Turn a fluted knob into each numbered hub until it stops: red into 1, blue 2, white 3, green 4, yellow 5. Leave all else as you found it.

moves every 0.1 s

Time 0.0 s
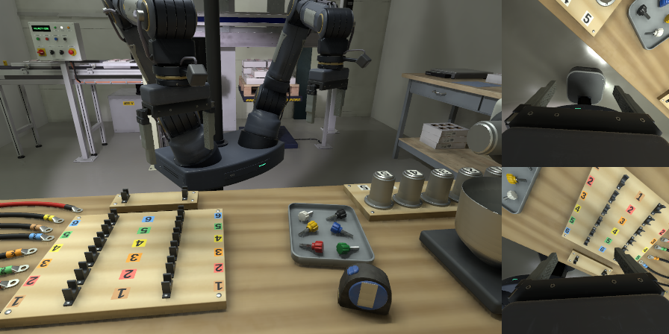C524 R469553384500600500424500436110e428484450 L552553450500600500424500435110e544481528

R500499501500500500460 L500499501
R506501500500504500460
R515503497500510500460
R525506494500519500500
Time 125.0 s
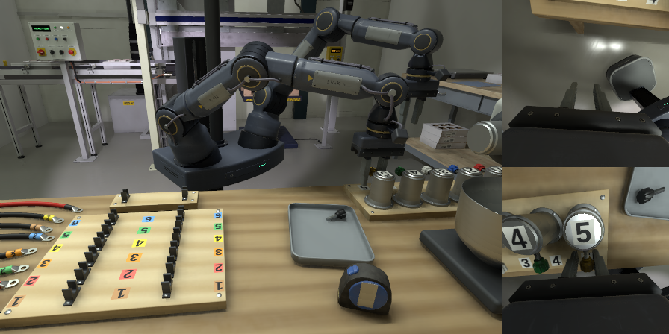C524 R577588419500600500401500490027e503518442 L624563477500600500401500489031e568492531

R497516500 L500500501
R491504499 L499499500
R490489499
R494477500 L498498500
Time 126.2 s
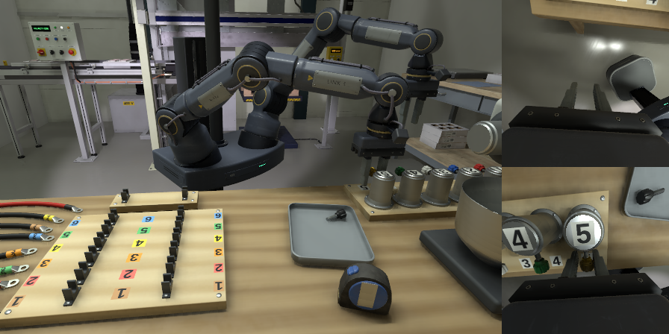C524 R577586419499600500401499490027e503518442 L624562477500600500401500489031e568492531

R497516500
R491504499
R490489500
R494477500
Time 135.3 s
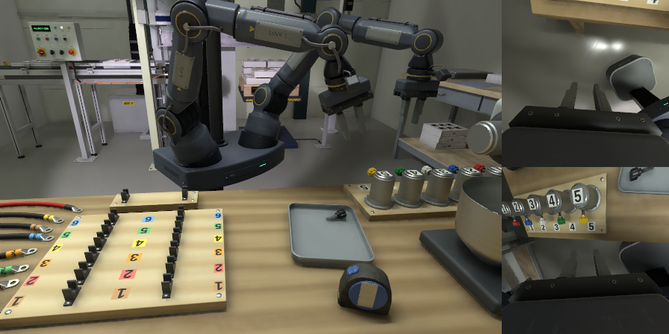C524 R567558431538592504408538490031e469491443 L624563477500600500401500489031e568492531

hold
hold
hold
hold
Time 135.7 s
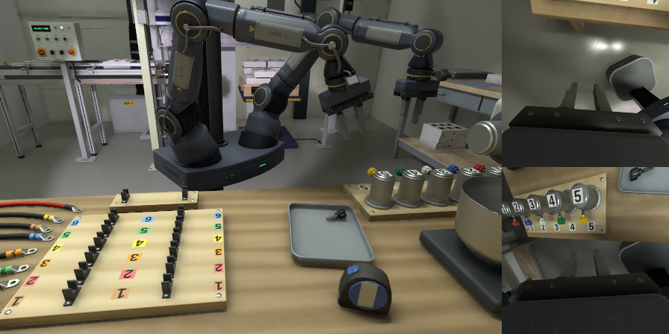C524 R567558431538592504408538490031e469491443 L624563477500600500401500489031e568492531

hold
hold
hold
hold
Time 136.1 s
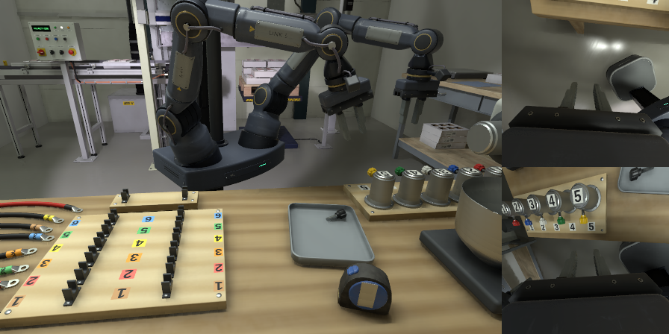C524 R567558431538592504408538490031e469491443 L624563477500600500401500489031e568492531

hold
hold
hold
hold
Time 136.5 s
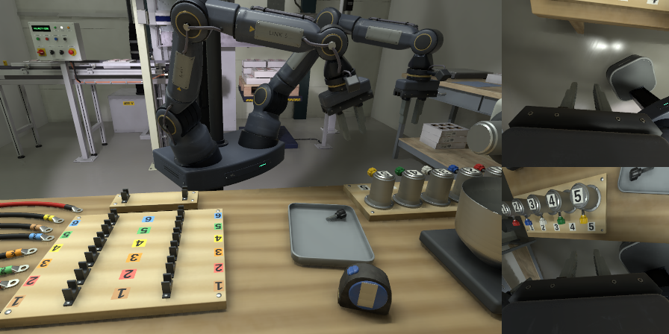C524 R567558431538592504408538490031e469491443 L625563477500600500401500489031e568492531

done
